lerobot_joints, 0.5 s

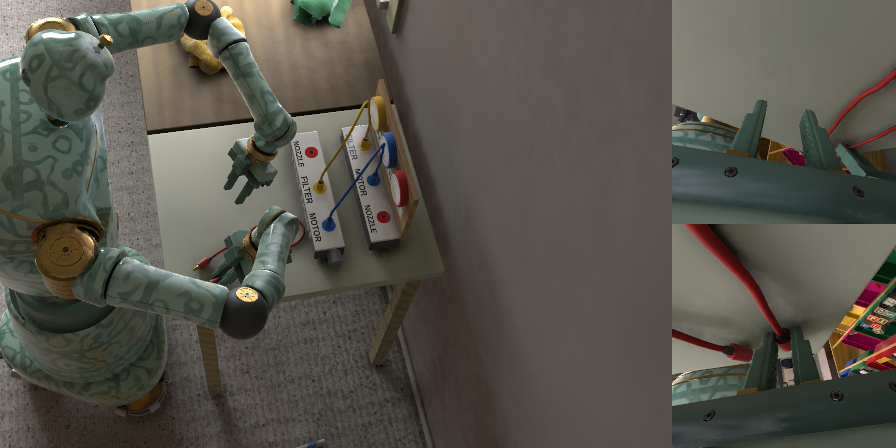R joints 100 30 -118 99 -95 102 -161, 362 -172 16, -63 -11 -77, 17 -98 0, 15. L joints 97 20 -103 88 143 -89 113, 426 24 49, -47 -22 -85, 43 -90 -1, 35. Torso joints 226. Base. Camera 320 -898 1652, 18 44 -88, 97 -21 9
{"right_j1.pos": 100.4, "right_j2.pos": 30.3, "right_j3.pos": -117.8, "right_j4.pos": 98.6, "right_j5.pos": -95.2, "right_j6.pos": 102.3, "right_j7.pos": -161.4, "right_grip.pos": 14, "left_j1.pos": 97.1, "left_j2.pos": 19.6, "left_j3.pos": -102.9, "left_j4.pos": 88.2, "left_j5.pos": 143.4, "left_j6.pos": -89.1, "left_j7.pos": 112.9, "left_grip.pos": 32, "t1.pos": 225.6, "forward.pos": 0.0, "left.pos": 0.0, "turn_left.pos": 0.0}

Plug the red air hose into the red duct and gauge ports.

{"right_j1.pos": 107.8, "right_j2.pos": 38.8, "right_j3.pos": -116.8, "right_j4.pos": 109.7, "right_j5.pos": -99.7, "right_j6.pos": 99.7, "right_j7.pos": -157.9, "right_grip.pos": 0, "left_j1.pos": 94.6, "left_j2.pos": 9.8, "left_j3.pos": -101.7, "left_j4.pos": 82.5, "left_j5.pos": 147.2, "left_j6.pos": -89.4, "left_j7.pos": 113.5, "left_grip.pos": 32, "t1.pos": 225.5, "forward.pos": -0.1, "left.pos": 0.0, "turn_left.pos": 0.0}
